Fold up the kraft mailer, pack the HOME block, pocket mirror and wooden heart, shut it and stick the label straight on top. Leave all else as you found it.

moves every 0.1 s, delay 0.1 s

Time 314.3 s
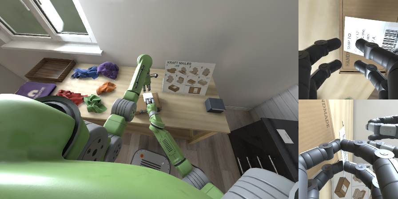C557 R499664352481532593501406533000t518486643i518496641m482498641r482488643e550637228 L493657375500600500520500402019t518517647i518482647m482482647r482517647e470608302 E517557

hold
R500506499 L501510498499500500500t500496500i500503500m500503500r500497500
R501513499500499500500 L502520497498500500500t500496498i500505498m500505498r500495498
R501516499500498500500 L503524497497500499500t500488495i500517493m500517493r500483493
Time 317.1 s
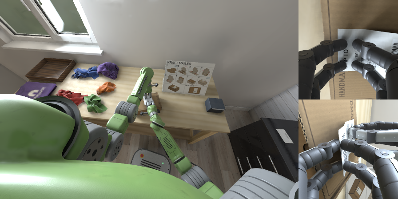C557 R500676352481545587498411545000t518484644i518497642m482499642r482486645e549636231 L496681374501600494519494402006t518513646i518491645m482490645r482513647e471616304 E517557

Rt500494500i500508501m500508501r500494500 Li500488505m500491505
Rt500489501i500518503m500519503r500490501 Li500487505m500490505
Rt500488502i500521504m500520504r500488502 Li500486505
Rt500489502i500517503m500516503r500488502 Li500486505m500489505
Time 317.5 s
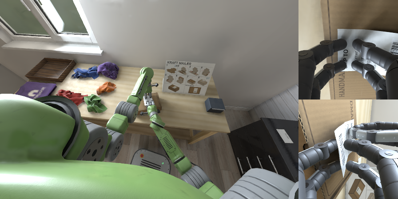C557 R500676352480545587497411545011t518478645i518505643m482506643r482482645e549636231 L496681374501600494519494402007t518513646i518490645m482490646r482513647e471616304 E517557

Rt501491502i500511502r500488502 Li500485505m500488505
Rt500501500i500496500m500496500r500501500
Rt500511498i500484496m500484496r500512497 Li500485505m500487505
Rt500522494i500471488m500472489r500526490 Li500484505
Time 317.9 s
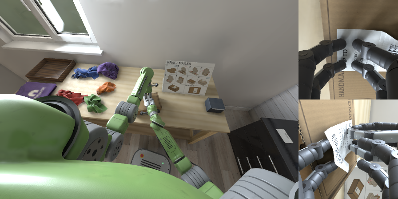C557 R500675353480545587497411545035t518469646i518520646m482521646r482477646e548636232 L496681374501600495519495402008t518513646i518489646m482489646r482513647e471617305 E517557

Rt500523492i500470484m500470485r500530486
Rt500510496i500487494m500488494r500514493 L501511498m500486505
Rt500502501i500500503m500497501r500506499 L501511498500500500500i500483505m500485505
Rt500498502i500504505m500501503r500502501 L501512498501500500500i500482505
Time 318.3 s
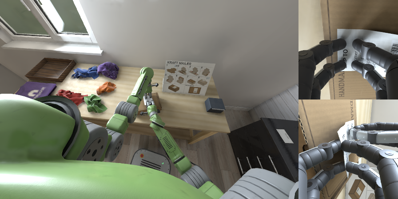C557 R500677353480545587498411545000t518486643i518498638m482502640r482491642e549636231 L496681373501600495519495402007t518513646i518489646m482490646r482513647e471616304 E517557

Rt500496502i500505504m500503503r500500501 L501513498501500500500m500484505
R500500501499500499500t500495501i500506503m500505502r500498501 L502514498501500500500i500481505m500483505
R501500501493500497500t500495501i500506502r500498500 L502514498501500500500
R501500500487500495500i500505502m500505502r500497501 L502515498501500500500m500483505
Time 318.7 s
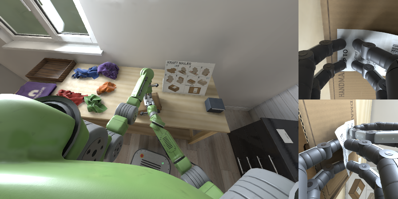C557 R500676353481545587497411546004t518483645i518503643m482505643r482489645e548636232 L496681374500600498519498402008t518513646i518489646m482489646r482513647e471618303 E517557

R500500499484499494500t500498501i500504502m500504502 Li500481506m500483505
R500501498483498494500t500499500i500503501r500498500 Lm500482505
R500501499482498494500t500499500i500503501m500503501e491484518 Le500505500
R500501498483498494500 L501515499m500482505
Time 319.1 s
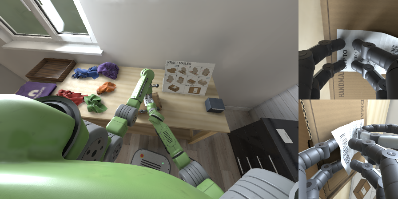C557 R500677352484563576490422562014t518479647i518508645m482510646r482485646e546632237 L497681374500600501519501402009t518513646i518488646m482489646r482513646e471619301 E517557

R500500497489499496500t501498500r500498500 Li500481506m500481505r500501501
R501501495 Li500480506
R502500495498500500500t500502500i500510501m500508501r500494500
R502500495t500499500i500513501m500512501r500489500 Lm500481505
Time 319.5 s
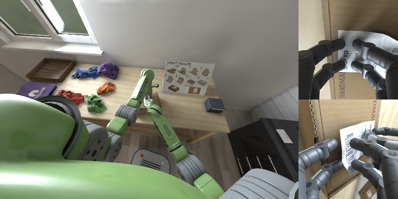C557 R500678351487574566485433573017t519477647i518510646m482512646r482486646e543629242 L497682374500600501519501402009t518513646i518488646m482488646r482512646e471620301 E517557

Rr500487500 Lt500501501r500502501
Rm500506500r500493500 Lm500481505
Ri500503500r500499500 Li500481506
Lt500500499
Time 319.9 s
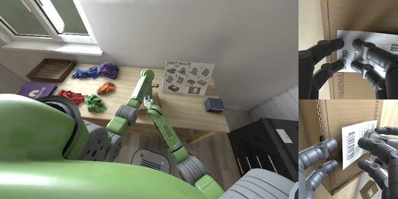C557 R500678350486575565485434573030t519477647i518522647m482523647r482475646e544629242 L497682374500600501519501402011t518513647i518486647m482486646r482512647e471620302 E517557

Lm500483505
hold
hold
Lm500484505r500502500
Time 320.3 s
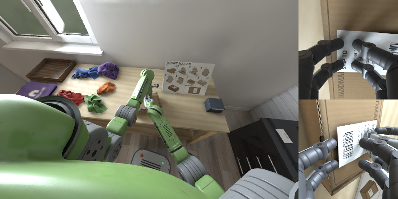C557 R500678350487575565485434573031t519476647i518524647m482523647r482476646e544629242 L497682374500600501519501402011t518513646i518486647m482486646r482513647e471620302 E517557

R501502503
R501503505 Li500482505
R501503506 Lr500500501
Lm500485505r500499500
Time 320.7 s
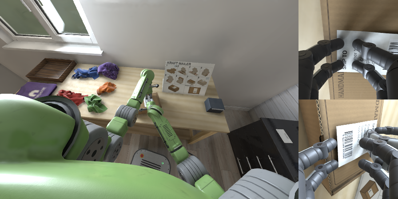C557 R500678350487575565485434573031t519476647i518524647m482523647r482476646e544629242 L497682374500600502519502402011t518513646i518486647m482486646r482514647e471620302 E517557

Lt500500501
hold
Li500483505
R500501500 Lr500499500
